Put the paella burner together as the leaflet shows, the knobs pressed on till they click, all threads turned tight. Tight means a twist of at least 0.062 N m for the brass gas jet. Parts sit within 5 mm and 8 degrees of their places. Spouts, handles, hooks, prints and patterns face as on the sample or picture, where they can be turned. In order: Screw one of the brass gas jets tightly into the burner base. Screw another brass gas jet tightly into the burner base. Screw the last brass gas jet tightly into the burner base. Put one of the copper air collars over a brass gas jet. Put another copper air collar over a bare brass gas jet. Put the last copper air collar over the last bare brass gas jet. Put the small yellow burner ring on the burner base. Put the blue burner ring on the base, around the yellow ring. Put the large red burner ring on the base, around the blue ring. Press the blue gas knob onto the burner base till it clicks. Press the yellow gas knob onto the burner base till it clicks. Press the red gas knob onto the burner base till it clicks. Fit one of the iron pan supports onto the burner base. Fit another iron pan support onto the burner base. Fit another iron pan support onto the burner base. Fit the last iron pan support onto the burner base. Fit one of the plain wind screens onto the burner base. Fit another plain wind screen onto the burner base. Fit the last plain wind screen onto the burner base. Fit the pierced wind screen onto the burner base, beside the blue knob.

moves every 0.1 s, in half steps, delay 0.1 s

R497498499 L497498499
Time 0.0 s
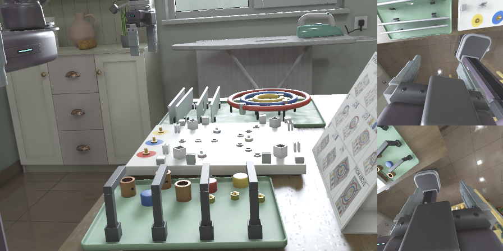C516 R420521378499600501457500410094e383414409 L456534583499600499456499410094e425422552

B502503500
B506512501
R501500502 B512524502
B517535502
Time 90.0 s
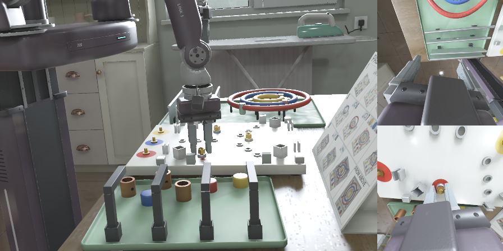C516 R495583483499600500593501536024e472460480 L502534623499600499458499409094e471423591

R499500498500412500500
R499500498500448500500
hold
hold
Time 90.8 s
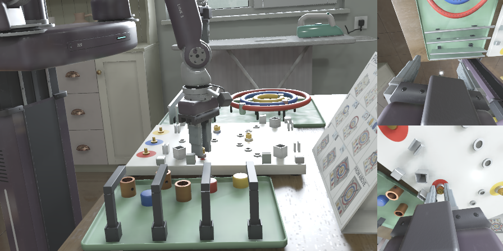C516 R495584483499600500563501577015e472460480 L502534623499600499458499409094e471423591

hold
R497498499499520498500
R497498499499556498500
R497498499500584500500
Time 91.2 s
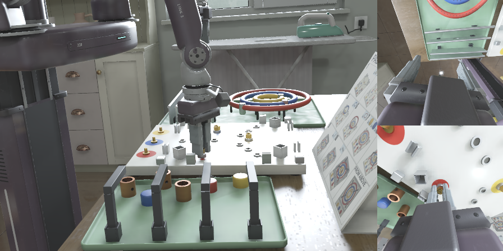C516 R495584483499600500577501564015e472460480 L502534623499600499458499409094e471423591

R497498499500600500500
R497498499500608500500
R497498499500610500500
R497498499500610500500
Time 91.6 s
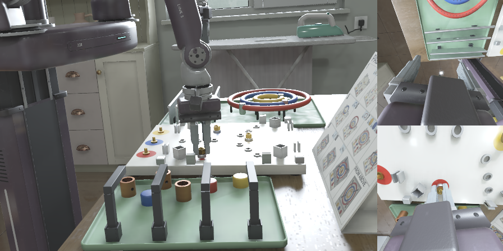C516 R495584483499600500599501490015e472460480 L502534623499600499458499409094e471423591

R497498499500610500500
R497498499500610500500
R497498499500608500500
R496498500500610500500
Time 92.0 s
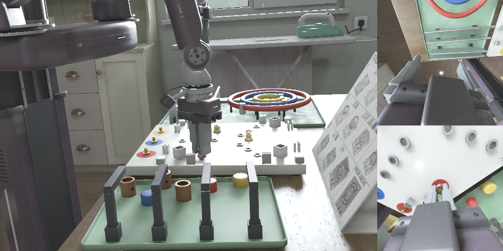C516 R495584483499600500559501420015e472460480 L502534623499600499458499409094e471423591

R496498500500608500500
R496498500500608500500
R496498500501610502500
R496498500501608502500
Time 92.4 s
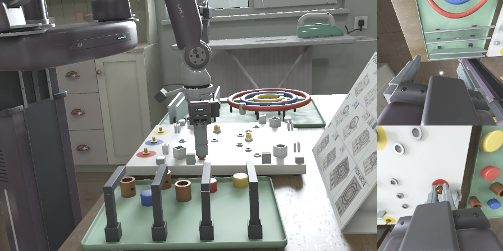C516 R495584483499600500480500402015e472460480 L502534623499600499458499409094e471423591

R496498500500608500500
R496498500500608500500
R496498500501610502500
R496498500501610502500
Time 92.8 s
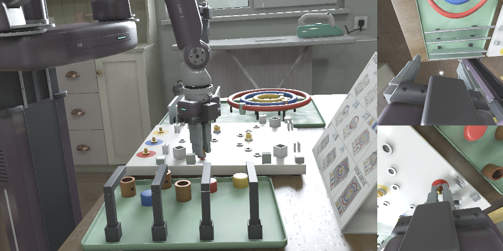C516 R495584482499600500415499448015e472460480 L502534623499600499458499409094e471423591

R496498500500610500500
R496498500500610500500
R496498500501610502500
R496498502501610502500
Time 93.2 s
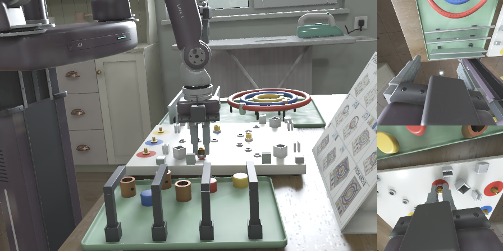C516 R495584482499600501404499528015e473460479 L502534623499600499458499409094e471423591

R496498502500608500500
R498498501500604500500
R498498501501596502500
R498498501500570500500
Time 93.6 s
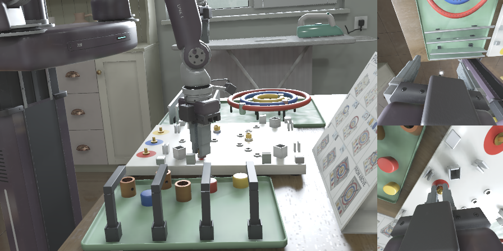C516 R495584482499600500452499588015e473460480 L502534623499600499458499409094e471423591

R497498499500532500500
hold
hold
R497498499500500500509
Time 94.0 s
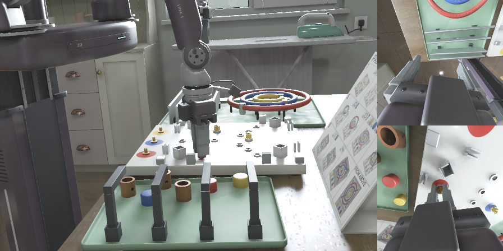C516 R495584482499600500465499594015e473460480 L502534623499600499458499409094e471423591

hold
hold
R498498501
R498498501500480500500
R497498499500446500500
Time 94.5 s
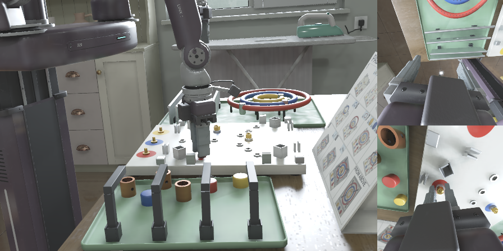C516 R495584483499600500463499593024e473460480 L502534623499600499458499409094e471423591

R497498499500418500500
R499500498500400500500
R499500498502392499500
R497498499502392499500
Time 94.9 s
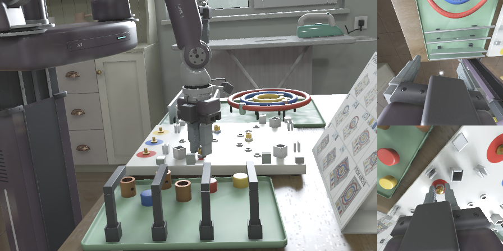C516 R495584483499600500415499552024e473460480 L502534623499600499458499409094e471423591

R497498499500390500500
R497498499500390500500
R497498499500390500500
R500498500500390500500
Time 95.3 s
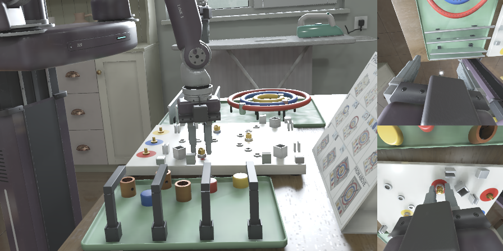C516 R494584483499600500404499472024e473460480 L502534623499600499458499409094e471423591

R500498500500390500500
R497498499502390499500
R497498499502390499500
R497498499500390500500
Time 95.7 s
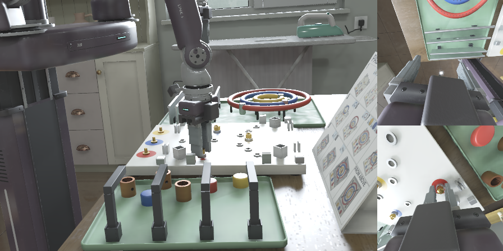C516 R494584483499600500456500410024e472460480 L502534623499600499458499409094e471423591

R497498499500396500500
R497500499500406500500
R497500499500432500500
R497498499500468500500
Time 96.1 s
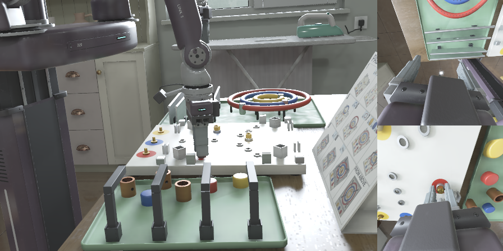C516 R495584483499600500528500404024e472461480 L502534623499600499458499409094e471423591

hold
R497498499500500500500
R497500499500500500489
hold
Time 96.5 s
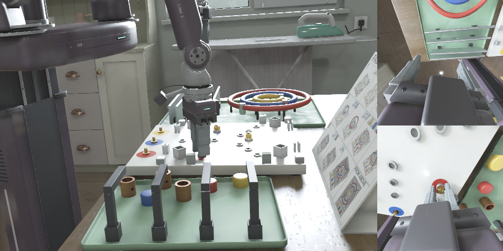C516 R494584483498600500535501406024e472460480 L502534623499600499458499409094e471423591

hold
hold
R498498501500508500500
R498498501500546500500
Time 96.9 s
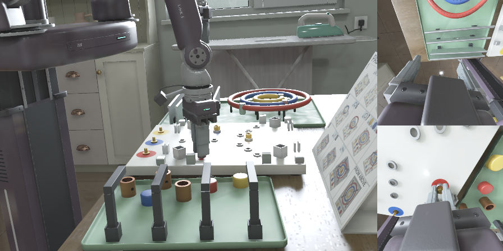C516 R494584482498600500535500406015e472461480 L502534623499600499458499409094e471423591

R498498501500586500500
R497498499500606500500
R497498499500610500500
R497498499498610501500
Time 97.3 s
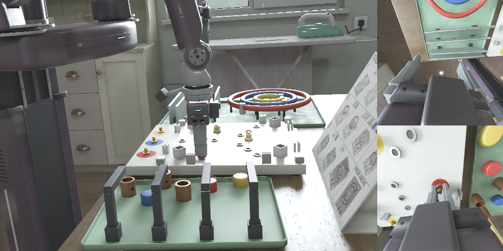C516 R495584483499600500472500404016e472460480 L502534623499600499458499409094e471423591

R497498499498610501500
R497498499500612500500
R497498499500612500500
R497498499500610500500
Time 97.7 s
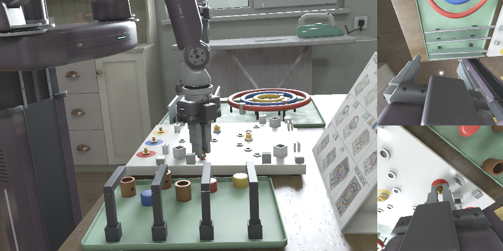C516 R495584483499600500410499456016e472460480 L502534623499600499458499409094e471423591

R497500499500610500500
R496500497500608500500
R496500497498610501500
R496500497499610503500
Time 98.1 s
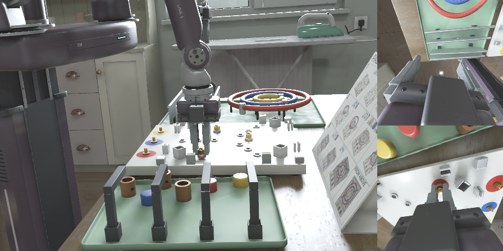C516 R495584483499600501407499537016e473460480 L502534623499600499458499409094e471423591

R496500497501602502500
R495500498500562500500
R495500498498522501500
hold
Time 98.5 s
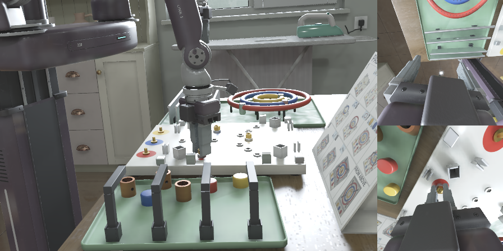C516 R495584483499600501442499582017e473460480 L502534623499600499458499409094e471423591

R495500498500502500496
hold
hold
R495500498501500502518
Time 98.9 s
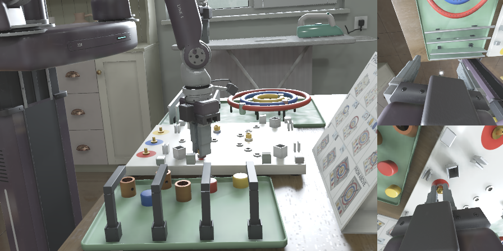C516 R495584483499600500443499582017e473460480 L502534623499600499458499409094e471423591

hold
hold
hold
R500496500
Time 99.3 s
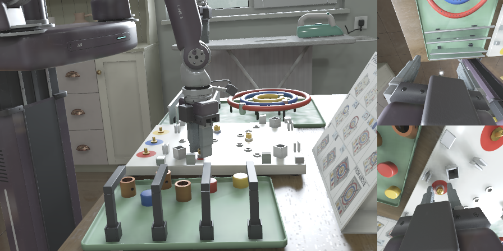C516 R494584483498600501443498582035e473461479 L502534623499600499458499409094e471423591

R499484498
R496470497
R487454489499498498500
R478444475499496498511
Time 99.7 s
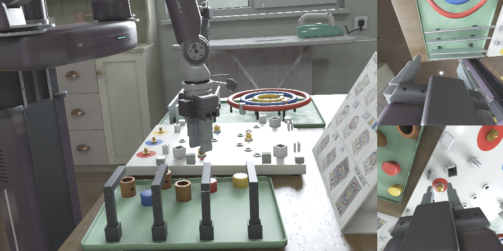C516 R494578482499600501443499582035e471455479 L502534623499600499458499409094e471423591

R461456455499492498500
R445480438500488500500
R437502431500488500500
R437520431498488501500
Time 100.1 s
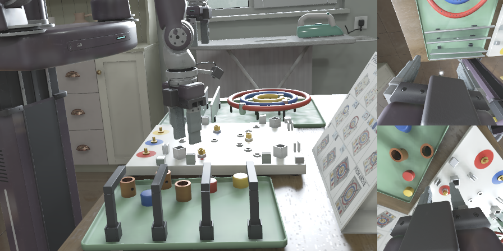C516 R484573470500600501437500577046e467448470 L502534623499600499458499409094e471423591

R443528437498488501500
R452530446501490502500e487526453 Le500498500
R465528462501492502500e480528465 Le502500504
R480524479
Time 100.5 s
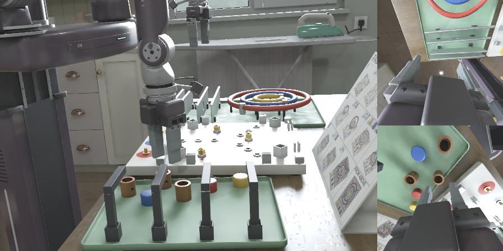C516 R474579459499600500431499572046e464453460 L502534623499600499458499409094e471423591

R489514492
hold
hold
hold
R497514499500500500500e490516503 Le501500502
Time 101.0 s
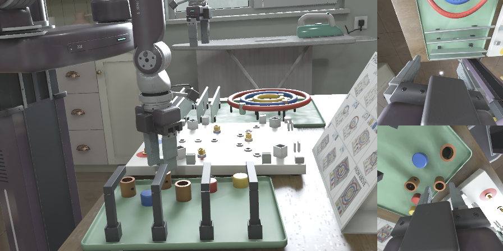C516 R473581458499600500431499572046e464454459 L502534623499600499458499409094e471423591

R498528496e490532503 Le502500504
R498532496
R499530498
R499520498
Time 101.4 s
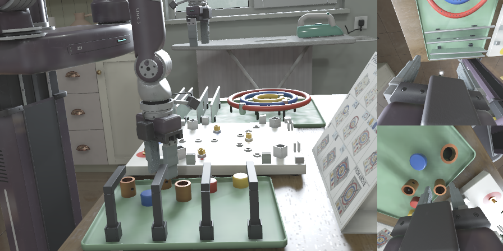C516 R473587458499600500431499572046e464461459 L502534623499600499458499409094e471423591

R497506499
hold
hold
R497498499499498498460
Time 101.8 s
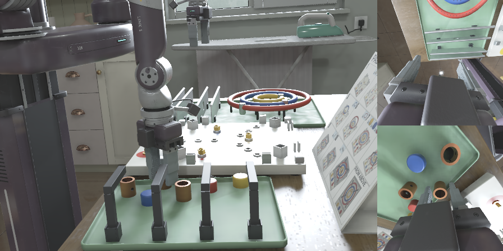C516 R473589458499600500431499572046e464462459 L502534623499600499458499409094e471423591

R499498498500498500460
R500500500500500500460
R498500501
hold
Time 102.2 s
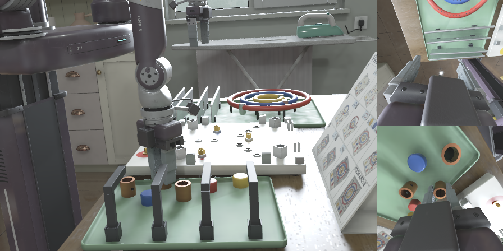C516 R473589458499600500430500572030e464462459 L502534623499600499458499409094e471423591

hold
R497484499
R498464501
R503442510500496500500e493446513 Le501500502
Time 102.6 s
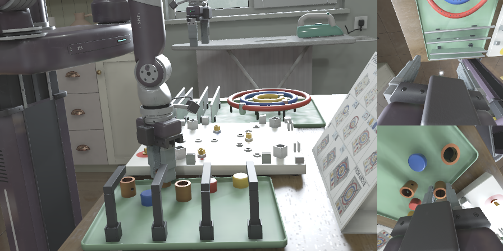C516 R473585458500600500430500572030e462459460 L502534623499600499458499409094e471423591

R507428523500490500500e492434524 Le500500500
R523438549499480498500
R533462573500472500500
R541478587500466500500
